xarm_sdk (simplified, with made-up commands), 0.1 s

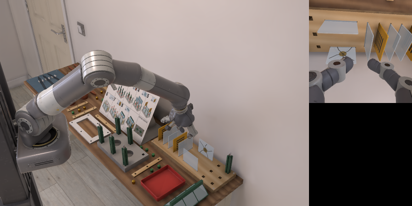R 689 -10 1027, 24 21 -95, -41 91 10, 25, tips 0 -25 176, 30 124 157, 0 23 178, -30 124 157. Camera 222 -1130 2026, 23 79 -57, 96 -29 -2
arm.set_servo_cartesian([689.4, -10.2, 1026.7, 174.2, 17.6, -157.3])
arm.set_gripper_position(137)
arm.move_thumb(0.0, -25.1, 176.0)
arm.move_index(30.3, 124.3, 156.6)
arm.move_middle(0.0, 22.8, 178.3)
arm.move_ring(-30.3, 124.3, 156.6)

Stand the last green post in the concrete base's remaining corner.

arm.set_servo_cartesian([730.2, -44.1, 1025.6, 175.0, 17.6, -157.5])
arm.set_gripper_position(136)
arm.move_thumb(0.0, -24.6, 175.7)
arm.move_index(30.3, 124.4, 156.5)
arm.move_middle(0.0, 22.9, 178.5)
arm.move_ring(-30.3, 124.3, 156.5)
